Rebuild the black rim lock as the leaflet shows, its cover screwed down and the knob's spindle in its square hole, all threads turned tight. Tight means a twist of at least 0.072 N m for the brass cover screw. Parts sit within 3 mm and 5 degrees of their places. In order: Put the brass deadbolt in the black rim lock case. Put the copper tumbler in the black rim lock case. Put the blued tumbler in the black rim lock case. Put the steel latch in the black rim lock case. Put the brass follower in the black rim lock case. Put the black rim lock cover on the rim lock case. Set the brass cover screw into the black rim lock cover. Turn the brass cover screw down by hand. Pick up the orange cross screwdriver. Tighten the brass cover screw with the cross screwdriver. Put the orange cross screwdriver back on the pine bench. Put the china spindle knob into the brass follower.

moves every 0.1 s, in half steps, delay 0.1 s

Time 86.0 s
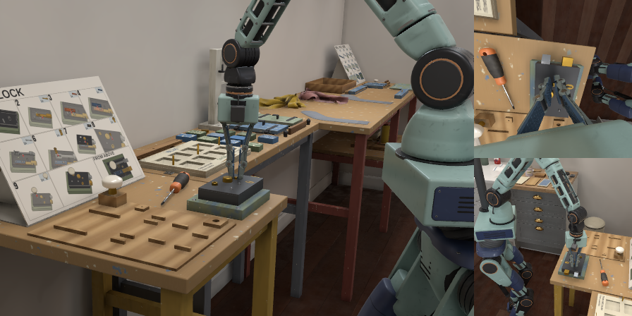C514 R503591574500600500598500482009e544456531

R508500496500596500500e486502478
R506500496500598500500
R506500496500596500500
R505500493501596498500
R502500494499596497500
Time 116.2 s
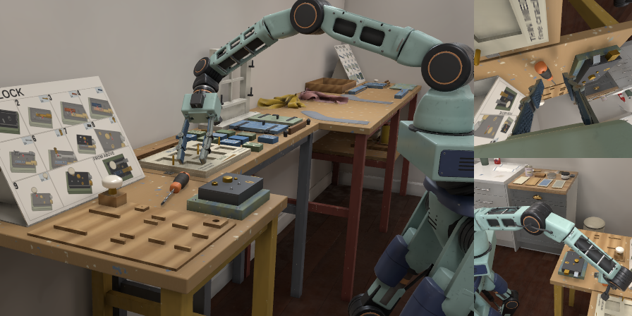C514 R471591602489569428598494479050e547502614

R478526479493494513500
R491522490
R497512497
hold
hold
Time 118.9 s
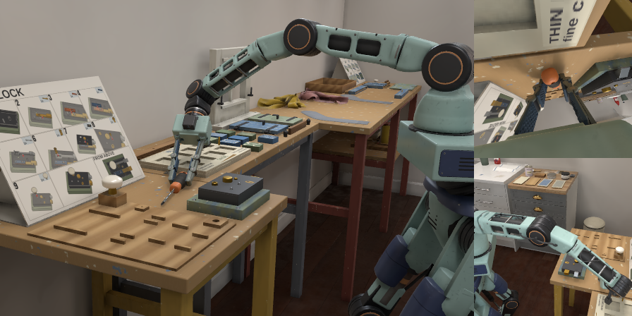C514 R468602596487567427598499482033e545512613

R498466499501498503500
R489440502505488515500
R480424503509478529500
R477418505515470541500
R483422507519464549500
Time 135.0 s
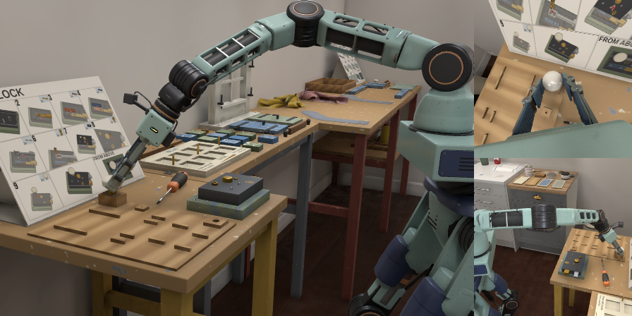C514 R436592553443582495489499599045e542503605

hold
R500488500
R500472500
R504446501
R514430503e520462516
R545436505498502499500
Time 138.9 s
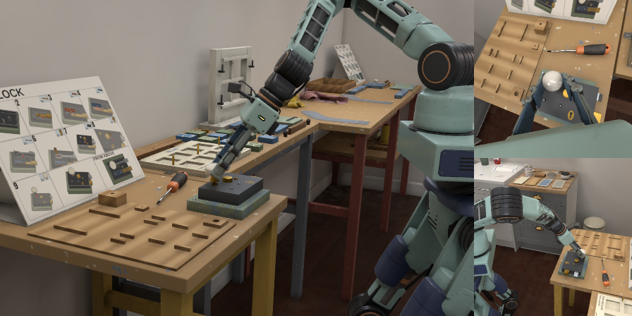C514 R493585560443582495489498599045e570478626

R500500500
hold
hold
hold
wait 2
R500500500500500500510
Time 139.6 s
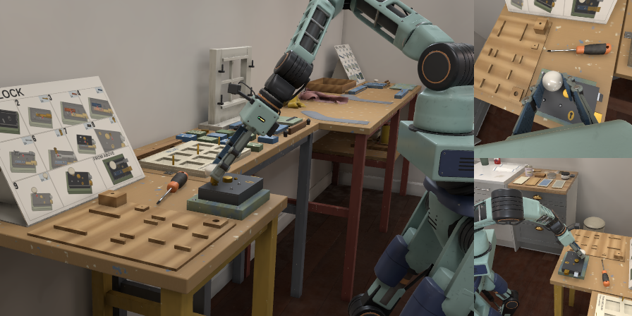C514 R493585560443582495489498599045e570478627

R500500500500500500509
hold
hold
R500498500
R500482500
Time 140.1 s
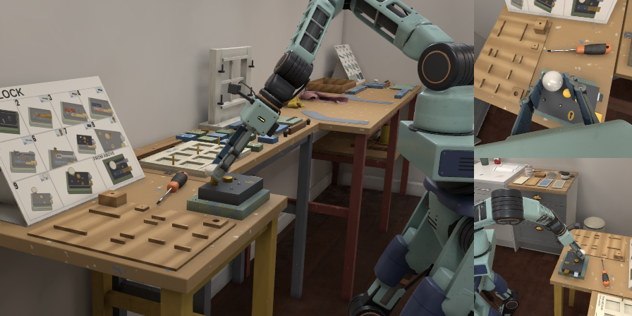C514 R493585560443582495489498599054e570478627

R500460500
R506432500e541442485
R515414501e559430483
R525414502e571428480
R534426501e572438483
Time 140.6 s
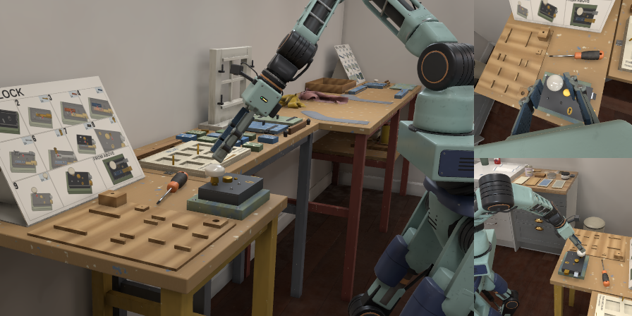C514 R496569560443582495489498599054e583463623

R532440501
R525458500
R513478500
R504494501
hold
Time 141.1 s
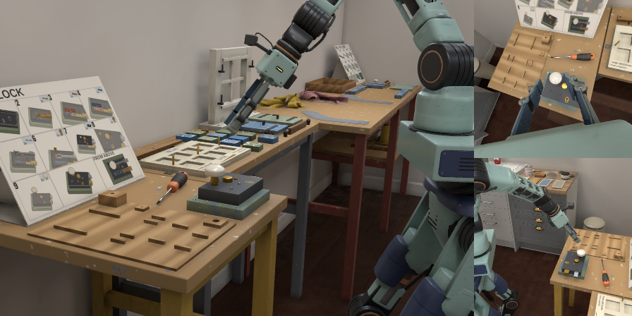C514 R502558561443582496490498599054e593455620

hold
R500500500499500502500
hold
hold
hold
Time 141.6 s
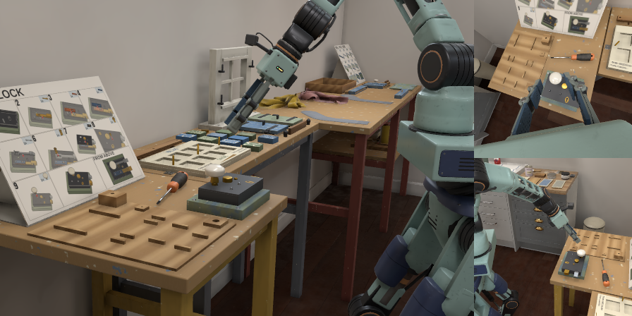C514 R502558561442582495490498599054e593456620

hold
hold
hold
hold
hold
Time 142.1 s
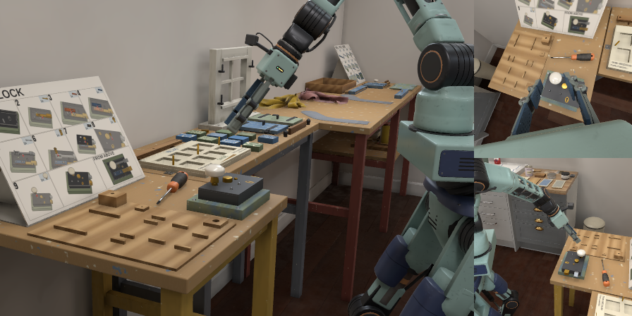C514 R502558561442582495490498599054e593456620

hold
hold
hold
hold
hold
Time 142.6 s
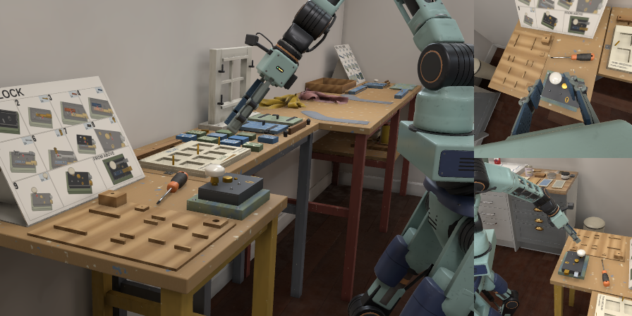C514 R502558561442582495490498599054e593456620

done
